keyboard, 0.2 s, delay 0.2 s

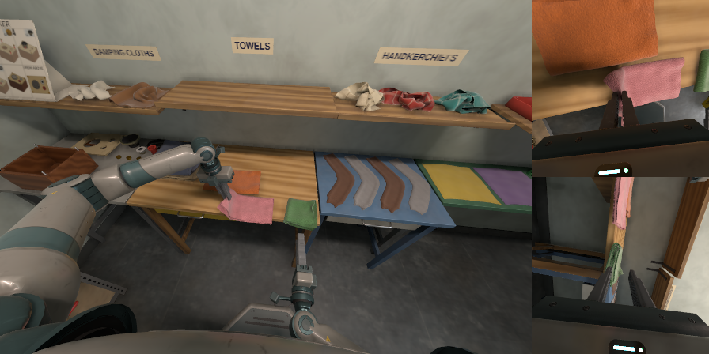R 130 665 277, 10 11 99, 1 -99 10, 40. L -170 634 460, 15 99 -2, 98 -15 -13, 9. Base. Camera 1487, 0 74 67, 100 0 0

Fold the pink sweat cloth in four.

L> d13 r8 s2 j3 x4
